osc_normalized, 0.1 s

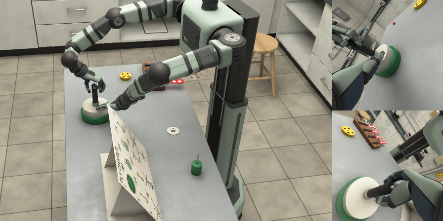R 499 -181 148, 0 2 -100, -97 23 1, 36, tips 12 15 105, 20 63 105, 5 64 105, -8 34 55. L 444 -83 49, 3 -4 -100, -48 87 -5, 25, tips 47 -87 62, 23 -120 81, 4 -129 86, -15 -122 82. Base. Camera 940 1390 1292, -36 -70 -61, -90 43 4

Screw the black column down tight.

[0.000, 0.000, 0.000, -0.001, 0.003, 0.232, 0.10, 0.000, 0.000, 0.000, 0.000, 0.000, 0.000, 0.000, 0.000, 0.000, 0.000, 0.000, 0.000, 0.000, 0.000, 0.000, 0.000, 0.000, 0.000, 0.75, 0.000, 0.000, 0.000, 0.000, 0.000, 0.000, 0.000, 0.000, 0.000, 0.000, 0.000, 0.000, 0.000, 0.000, 0.000]
